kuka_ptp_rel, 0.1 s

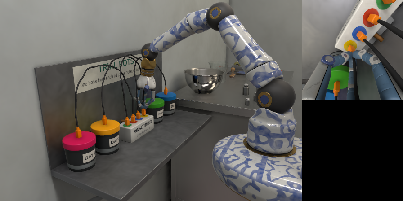R joints 27 38 24 87 -17 50 -1, 608 -93 118, 15 0 -99, 99 5 15, 2, tips 0 -8 146, 9 3 146, -8 5 147. Torso joints 534. Base. Camera 1 855 484, 49 -82 -29, -86 -51 -2

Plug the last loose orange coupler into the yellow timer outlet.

PTP_REL {A1 -0.04, A2 -0.11, A3 -0.03, A4 0.40, A5 -0.01, A6 -0.29, A7 0.13}
GRIP(0.0)
SET_thumb({thumb_x 0.0, thumb_y -4.1, thumb_z 2.0})
SET_index({index_x 6.1, index_y 3.0, index_z 3.1})
SET_middle({middle_x -6.1, middle_y 3.0, middle_z 4.0})
